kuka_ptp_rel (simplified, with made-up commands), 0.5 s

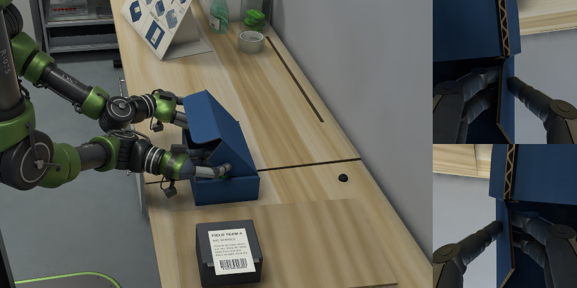R joints -51 -7 71 -89 -82 9, 483 -42 106, 96 12 -25, -17 97 -17, 0, tips 0 -9 145, 12 9 147, -12 5 143. L joints -26 -19 81 -104 -57 13, 487 160 105, 95 -18 -25, 23 96 18, 0, tips 0 10 145, 12 -9 147, -12 -3 144. Torso joints 716. Base. Camera 224 -1031 922, 19 78 -60, 98 -21 3

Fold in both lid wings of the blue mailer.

R: PTP_REL {A1 -0.18, A2 0.44, A3 -1.75, A4 -1.02, A5 -0.78, A6 1.64}
R: SET_thumb({thumb_x 0.0, thumb_y -1.5, thumb_z 0.8})
R: SET_index({index_x 0.0, index_y -1.1, index_z -0.7})
L: PTP_REL {A1 0.23, A2 0.27, A3 -1.58, A4 -1.99, A5 -0.58, A6 2.69}
L: SET_index({index_x 0.0, index_y 1.1, index_z -1.0})
